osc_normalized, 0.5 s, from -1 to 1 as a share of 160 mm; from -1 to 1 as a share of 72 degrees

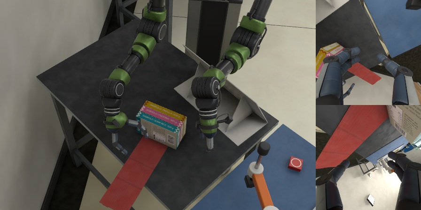R 636 -271 118, 37 67 -64, -57 71 42, 90, tips 0 -54 146, 12 53 146, -12 53 147. L 671 3 231, -2 5 -100, 97 24 -1, 39, tips 0 29 146, 12 -28 147, -12 -28 146. Base. Camera 1475 -70 1439, -62 -8 -78, -13 99 0

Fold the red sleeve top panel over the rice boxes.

[0.114, -0.146, -0.200, 0.166, 0.093, -0.156, -0.43, 0.000, 0.000, 0.000, 0.000, 0.000, 0.000, 0.000, 0.000, 0.000, 0.000, -0.002, 0.000, 0.000, 0.000, 0.000, 0.38, 0.000, 0.000, 0.000, 0.000, 0.000, 0.000, 0.000, 0.000, 0.000, 0.000, 0.000, 0.000]
